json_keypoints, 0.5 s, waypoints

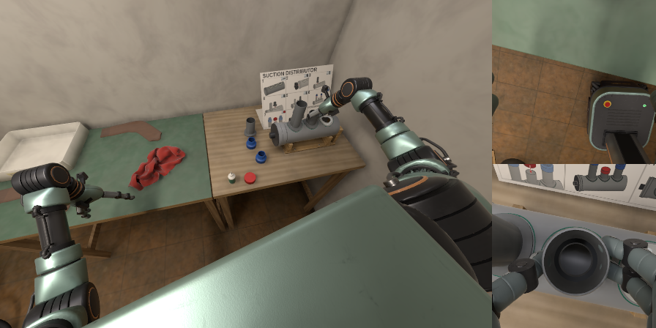R 562 -585 185, 50 1 -87, 5 -100 1, 41, tips 0 -28 145, 12 28 146, -12 30 146. L 520 350 120, 9 0 -100, 0 -100 0, 126, tips 0 75 145, 12 -74 147, -12 -74 147. Base. Head -24 56. Camera 119 -30 714, 51 -23 -83, -41 -91 0
{"right": {"points": [502.7, -586.9, 289.3, 560.8, -555.3, 184.7, 563.8, -615.7, 185.5], "thumb": [0.0, -28.3, 144.5], "index": [11.5, 28.4, 146.2], "middle": [-11.5, 30.1, 146.2]}, "left": {"points": [510.0, 349.6, 239.5, 520.2, 276.6, 119.9, 520.3, 422.7, 120.1], "thumb": [0.0, 75.1, 145.4], "index": [11.5, -74.1, 146.5], "middle": [-11.5, -74.1, 146.5]}, "base": [0.0, 0.0, 0.000], "head": [-0.420, 0.981]}

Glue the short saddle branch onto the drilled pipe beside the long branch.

{"right": {"points": [503.2, -586.4, 291.0, 561.0, -546.4, 186.2, 564.1, -624.3, 187.2], "thumb": [0.0, -39.0, 144.9], "index": [11.5, 38.7, 146.5], "middle": [-11.5, 40.3, 146.5]}, "left": {"points": [510.0, 351.5, 239.1, 520.3, 277.4, 120.2, 520.4, 423.5, 118.9]}, "base": [0.5, 0.2, 0.000]}
